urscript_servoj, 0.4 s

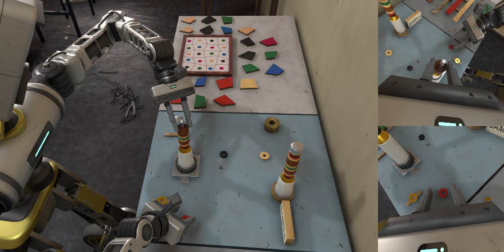R joints 88 45 -108 121 -127 34 37, 431 -27 49, 38 60 -71, 84 -54 0, 45. L joints 90 73 -79 124 -73 56 -14, 414 162 197, 32 -63 -71, -89 -45 0, 29. Torso joints 336. Base. Camera 535 -427 848, -12 66 -74, 99 11 -5
servoj([1.5438, 0.7799, -1.8824, 2.1087, -2.2171, 0.5909, 0.6472]) # right
rq_move(151) # right
servoj([1.5783, 1.2775, -1.3738, 2.1616, -1.2789, 0.9748, -0.2483]) # left
rq_move(187) # left
set_torso([0.336])
set_base([0.000, 0.000, 0.0000])

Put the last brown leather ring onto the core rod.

servoj([1.5765, 1.2815, -1.3736, 2.1623, -1.2773, 0.9741, -0.2530]) # left
rq_move(148) # left
set_base([0.000, 0.000, -0.0001])
